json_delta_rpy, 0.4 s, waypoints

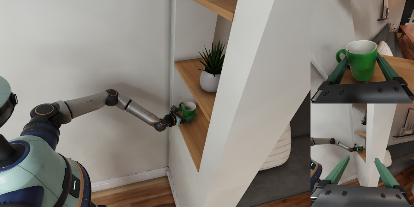R 436 -342 342, 40 90 -16, 90 -42 -11, 80. L 718 363 70, 88 45 -18, 46 -89 1, 78. Camera 384 -363 800, 14 75 -65, 98 -21 -4

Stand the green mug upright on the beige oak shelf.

{"right": {"position": {"x": -0.7, "y": -0.2, "z": 0.4}, "rotation": {"roll": 0.1, "pitch": 0.0, "yaw": 0.0}}, "left": {"position": {"x": 4.1, "y": -0.3, "z": -14.7}, "rotation": {"roll": 0.1, "pitch": 0.1, "yaw": -0.2}, "grip": 0.69}}
